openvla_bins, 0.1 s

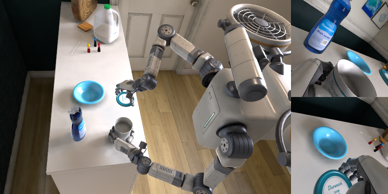R -108 5 1126, -16 63 76, -76 -57 31, 91, tips 15 -8 124, 21 97 125, 4 98 125, -13 93 122, -27 92 108. L -114 165 1088, -4 -58 81, 99 10 12, 75, tips 15 -2 124, 21 -92 125, 4 -92 125, -13 -91 121, -27 -89 109. Camera 1013, 16 -62 -77

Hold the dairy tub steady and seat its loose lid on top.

131 135 113 129 123 121 202 128 128 128 128 128 128 128 128 128 128 128 128 128 128 128 128 128 128 128 128 128 159 128 128 128 128 128 128 128 128 128 128 128 128 128 128 128
